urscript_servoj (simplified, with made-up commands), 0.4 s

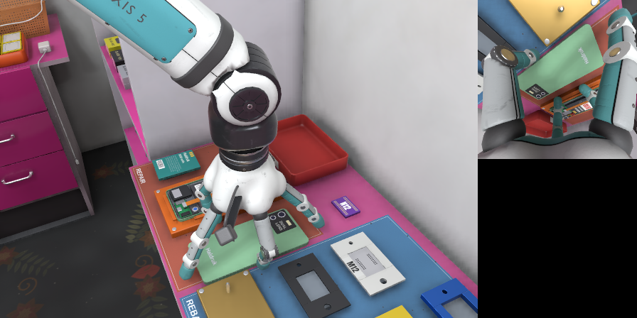R joints 0 32 106 8 42 -103, 576 23 29, -1 10 -100, -11 99 10, 90, tips 0 -56 146, 101 -33 138, 29 42 146, -29 42 147, -101 -33 139. Torso joints 662. Base. Camera 476 -384 491, 18 76 -62, 96 -29 -7
servoj([0.0047, 0.5593, 1.8584, 0.1454, 0.7415, -1.7977])
rq_move(110)
set_thumb([0.000, -0.056, 0.146])
set_index([0.101, -0.033, 0.138])
set_middle([0.029, 0.042, 0.146])
set_ring([-0.029, 0.042, 0.147])
set_little([-0.101, -0.033, 0.139])
set_torso([0.662])
set_base([0.000, 0.000, 0.0000])

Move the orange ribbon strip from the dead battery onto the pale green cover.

servoj([0.0056, 0.5498, 1.8608, 0.1442, 0.7488, -1.7972])
rq_move(106)
set_thumb([0.000, -0.055, 0.147])
set_index([0.112, -0.036, 0.130])
set_middle([0.031, 0.043, 0.146])
set_ring([-0.031, 0.043, 0.147])
set_little([-0.111, -0.036, 0.130])
